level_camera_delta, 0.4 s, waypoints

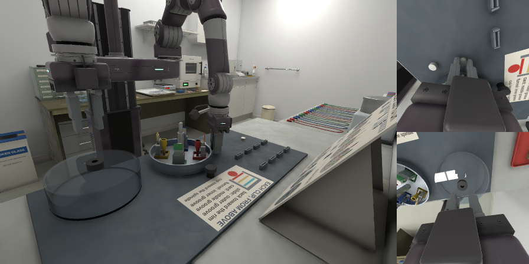R -227 128 383, 0 100 0, -70 0 -71, 28. L 70 281 618, 0 100 0, 26 0 -97, 18. Base. Camera 1129, 1 34 94, 100 -3 0

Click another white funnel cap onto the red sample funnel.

R500500500 L501488500500500500493 B500500500
